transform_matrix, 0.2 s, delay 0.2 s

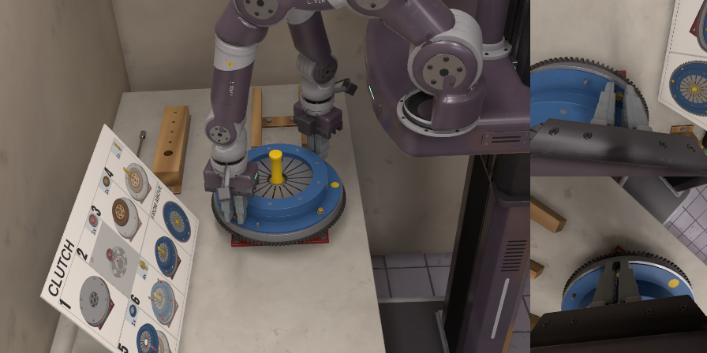R 240 -74 85, -1 0 -100, -74 68 0, 9. L 413 109 86, 0 0 -100, 97 -25 0, 16. Base. Camera 298 1097 1023, 4 -76 -65, -100 0 -6
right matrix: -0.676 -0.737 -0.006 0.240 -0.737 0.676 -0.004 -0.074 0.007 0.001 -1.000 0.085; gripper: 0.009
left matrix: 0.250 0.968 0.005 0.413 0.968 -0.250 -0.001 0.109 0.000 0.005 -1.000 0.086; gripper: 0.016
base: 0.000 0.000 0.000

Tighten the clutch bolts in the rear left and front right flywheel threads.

right matrix: -0.678 -0.735 -0.004 0.241 -0.735 0.678 -0.002 -0.074 0.004 0.001 -1.000 0.086; gripper: 0.000
left matrix: 0.427 0.904 0.005 0.416 0.904 -0.427 -0.004 0.108 -0.001 0.006 -1.000 0.086; gripper: 0.000
